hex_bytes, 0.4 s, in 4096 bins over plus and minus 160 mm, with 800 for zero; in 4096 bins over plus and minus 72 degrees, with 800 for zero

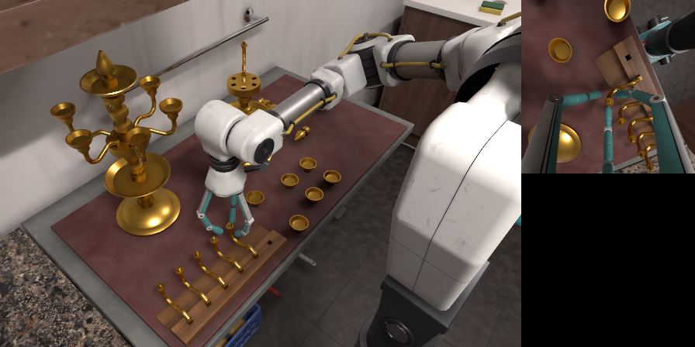R -66 718 548, 0 100 0, -18 0 -98, 31, tips 0 -22 199, 19 11 199, -19 11 200. Base. Camera 791, 0 70 71, 100 -1 0

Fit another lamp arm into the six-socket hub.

800800800800800800FFF8008A28007837AF8018937B27FF800800800
